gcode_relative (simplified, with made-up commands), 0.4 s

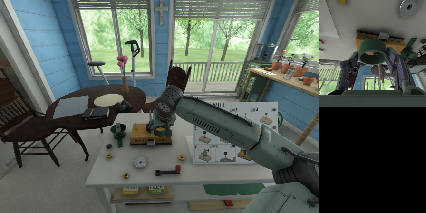R 721 62 160, 48 17 -86, -33 94 0, 72. Base. Camera 246 10 551, 86 10 -50, 12 -99 0

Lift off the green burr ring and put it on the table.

G91 G1 X-29.1 Y-20.0 Z-87.1 A0.0 B0.2 C0.6 S62.7
